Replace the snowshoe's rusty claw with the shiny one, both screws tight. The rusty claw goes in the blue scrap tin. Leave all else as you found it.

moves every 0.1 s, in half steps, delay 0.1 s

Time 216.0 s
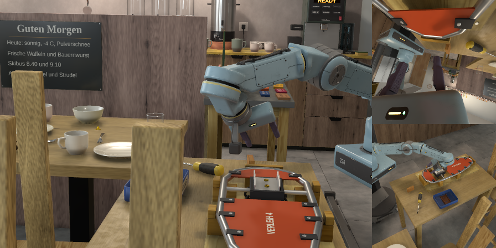C512 R543579566541576550409539515058e585533591

hold
R500500500
hold
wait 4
R497500510496490498500
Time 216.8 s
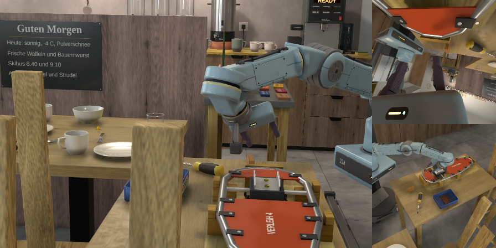C512 R543578566541576551409539515058e585532591

R494500517493482501500
R491500522488470501500
R488502532485452495500e509432531
R486502540482438491500
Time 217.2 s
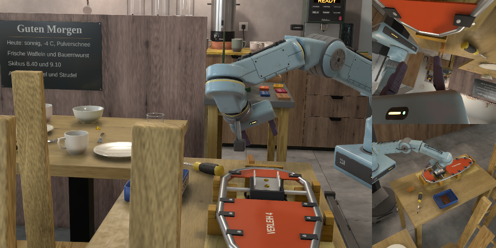C512 R541579570532579552408540495058e587521596

R484502544480422486500
R483502547481402479500
R480500548490396475500
R482498545498398474500
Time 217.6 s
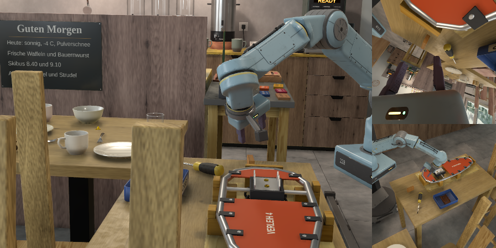C512 R538579580508584554437546437058e590505606

R484500541504398471500e508456542
R484500544511398470500e506460541
R483500543518398469500
R485500537524402467500
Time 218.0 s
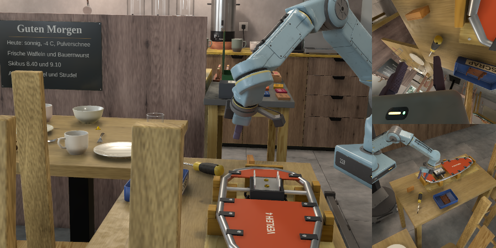C512 R534579589487583555500555417058e591498612

R486504540531402466500
R486506540535406466500
R487508538541408467500
R487512538546410467500
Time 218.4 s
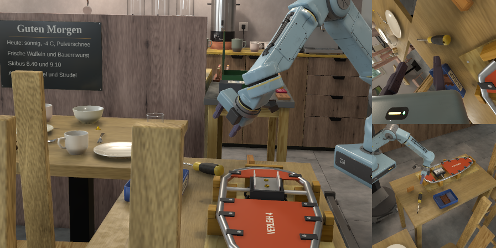C512 R531580597467577555566560456058e594492618

R488520537551414466500e500496509
R488526537557416464500e495502504
R489536530560420466500e494512490
R492544525562424466500
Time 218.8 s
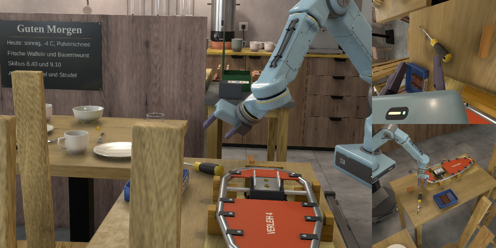C512 R528584605449567554586541530058e594491619

R493548519552442473500
R494548517541458481500
R496536512522478491500
R498526508508492497500
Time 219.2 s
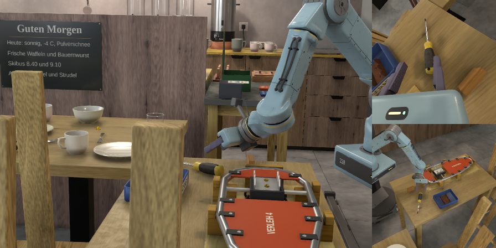C512 R526594610437557552565503576058e592496614

R499512506
R499504502
hold
hold
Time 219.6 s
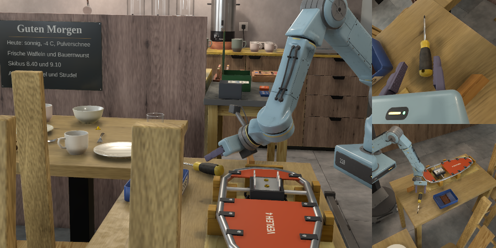C512 R526598611436556552562500578058e590499613

hold
R491506504500502500500
R484516510500504500500
R478528513500506500500
R476534512500508500500
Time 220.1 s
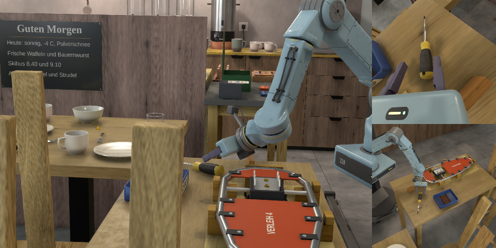C512 R524599612436556553564500577058e589500613

R479538505
R489536499
R495526493
R495514493
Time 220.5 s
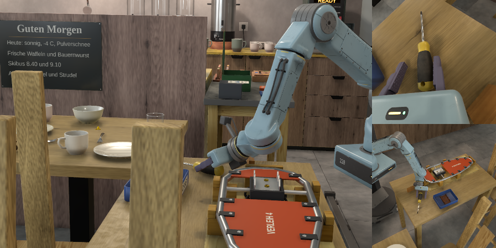C512 R520607613438556555566500575058e584507612

R497506496
R500502500
hold
hold
R500500500500500500460
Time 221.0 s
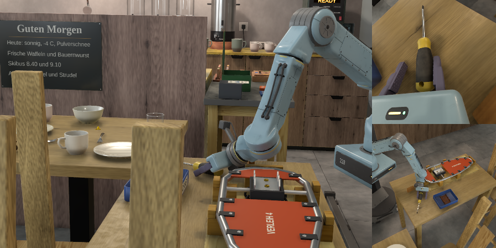C512 R520609612438556555566500575058e583509611

R500500500500500500460
R500500500500500500460
R500500500500500500460
R500500500500500500462
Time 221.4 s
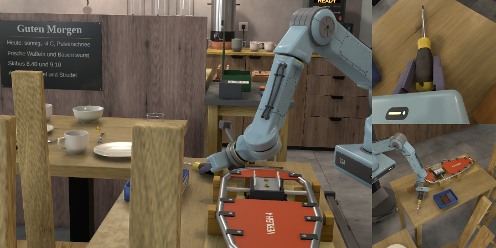C512 R520609612438556555566500575032e583509611

hold
hold
hold
hold
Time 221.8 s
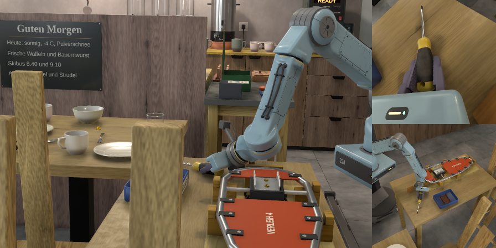C512 R520609612438556555566500575031e583509611

hold
R502486496
R505468491500502500500
R508440484498512499500
R512416477496522498500e527456514
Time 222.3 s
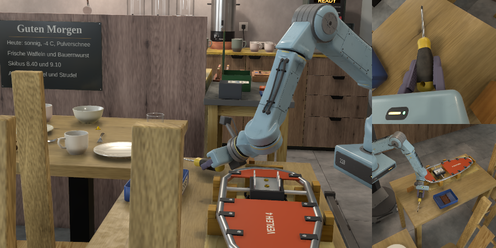C512 R521604611439556556568500574031e585507611

R522400462492538494500
R533392447485552486500
R543396430477558475500
R549402417466556465500
